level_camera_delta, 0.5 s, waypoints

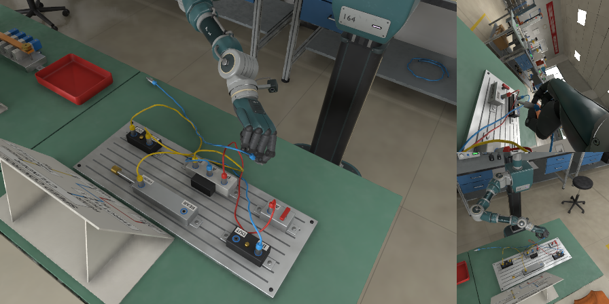R 74 635 530, -18 80 -57, 56 -39 -73, 2, tips 18 34 106, 19 57 108, 6 45 62, -10 43 55, -22 42 51. Base. Camera 782, 2 75 66, 100 -3 0

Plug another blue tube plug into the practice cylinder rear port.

R425493465484469538498t501505498i501494497m500500500r500500500l500500500 B500500500
